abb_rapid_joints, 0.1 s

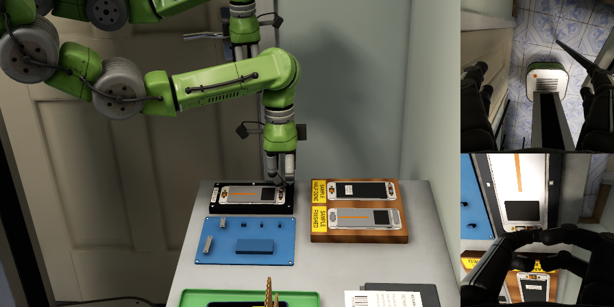R joints -7 15 27 52 137 116 70, 563 -156 31, 0 -8 -100, 20 98 -8, 0, tips 0 3 145, 18 11 108, -18 11 108, -18 -12 108. L joints -10 -4 68 46 125 141 -135, 526 116 169, 0 0 -100, 0 -100 0, 126, tips 18 74 147, 18 -74 147, -18 -74 147, -18 74 147. Torso joints 794. Camera 405 -1282 780, 4 86 -51, 99 -9 -8
T_ROB_R: MoveAbsJ [-7.1,15.0,26.6,52.4,136.7,116.3,69.7], vmax, fine, tool0;
T_ROB_R: g_MoveTo 0.0;
T_ROB_R: Set_thumb [0.3,3.3,144.5];
T_ROB_R: Set_index [18.4,11.4,108.3];
T_ROB_R: Set_middle [-18.4,11.3,108.1];
T_ROB_R: Set_ring [-18.4,-11.5,107.9];
T_ROB_L: MoveAbsJ [-10.4,-3.9,67.9,45.5,125.0,141.4,-134.6], vmax, fine, tool0;
T_ROB_L: g_MoveTo 126.1;
T_ROB_L: Set_thumb [18.4,74.0,146.6];
T_ROB_L: Set_index [18.4,-74.1,146.5];
T_ROB_L: Set_middle [-18.4,-74.1,146.5];
T_ROB_L: Set_ring [-18.4,74.1,146.5];
Set_torso [793.8];

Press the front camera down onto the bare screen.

T_ROB_R: MoveAbsJ [-7.1,14.9,25.8,51.9,137.0,115.6,70.1], vmax, fine, tool0;
T_ROB_R: g_MoveTo 8.4;
T_ROB_R: Set_thumb [1.1,-13.4,152.6];
T_ROB_R: Set_index [18.4,11.3,108.2];
T_ROB_R: Set_middle [-18.4,11.8,108.5];
T_ROB_R: Set_ring [-18.4,-11.6,107.8];
T_ROB_L: MoveAbsJ [-10.5,-3.4,67.8,45.1,124.9,141.5,-134.6], vmax, fine, tool0;
Set_torso [792.8];
